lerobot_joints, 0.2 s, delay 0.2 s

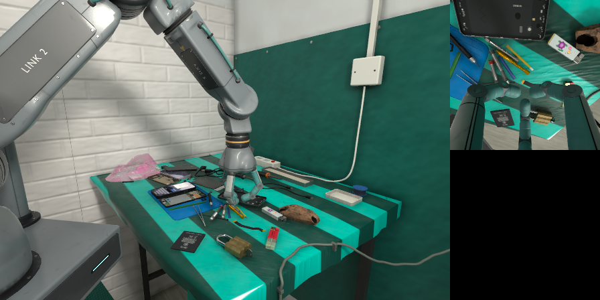R joints -42 35 103 -12 47 75, 430 334 807, 1 1 -100, 70 -72 0, 16, tips 0 -16 132, 14 8 132, -14 8 132. Torso joints 406. Camera 497 -234 1077, -17 96 -22, 99 17 -1
{"j1.pos": -41.9, "j2.pos": 35.5, "j3.pos": 102.9, "j4.pos": -11.9, "j5.pos": 47.3, "j6.pos": 74.9, "grip.pos": 11, "thumb_x.pos": 0.0, "thumb_y.pos": -16.0, "thumb_z.pos": 132.4, "index_x.pos": 13.7, "index_y.pos": 8.1, "index_z.pos": 132.5, "middle_x.pos": -13.7, "middle_y.pos": 8.1, "middle_z.pos": 132.5, "t1.pos": 405.6}

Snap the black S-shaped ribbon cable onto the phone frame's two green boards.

{"j1.pos": -42.1, "j2.pos": 36.2, "j3.pos": 102.8, "j4.pos": -12.4, "j5.pos": 47.5, "j6.pos": 74.3, "grip.pos": 11, "thumb_x.pos": 0.0, "thumb_y.pos": -16.7, "thumb_z.pos": 131.9, "index_x.pos": 13.3, "index_y.pos": 8.0, "index_z.pos": 132.7, "middle_x.pos": -13.3, "middle_y.pos": 8.0, "middle_z.pos": 132.7, "t1.pos": 405.5}
